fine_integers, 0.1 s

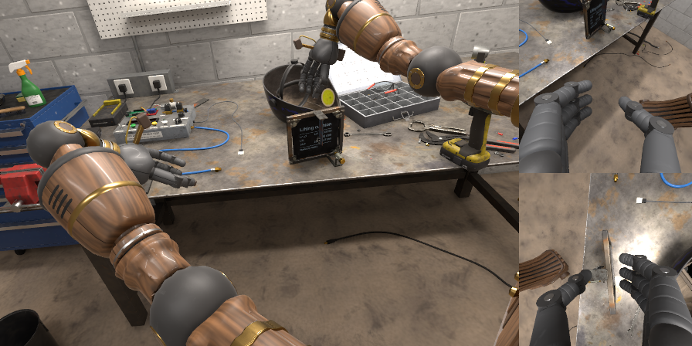R 733 -435 241, 14 34 -93, 82 -57 -8, 41, tips 0 -30 145, 23 29 147, 0 29 146, -23 29 147. L 712 60 229, -11 -74 -66, -99 9 6, 39, tips 0 29 145, 23 -28 147, 0 -28 146, -23 -28 147. Camera 198 307 596, 61 -55 -57, -72 -69 -10
73300,-43475,24109,-25534,-13055,-4207,4099,0,-3015,14518,2303,2853,14655,0,2854,14639,-2303,2872,14678,71245,5988,22904,16415,-17387,6753,3925,0,2907,14505,2303,-2819,14658,0,-2788,14647,-2303,-2790,14675

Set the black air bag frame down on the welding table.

73367,-43685,24099,-25551,-13024,-4209,4097,0,-2997,14504,2303,2865,14649,0,2866,14632,-2303,2884,14672,71455,5769,22908,16390,-17403,6737,3999,0,2951,14514,2303,-2783,14650,0,-2799,14641,-2303,-2827,14600
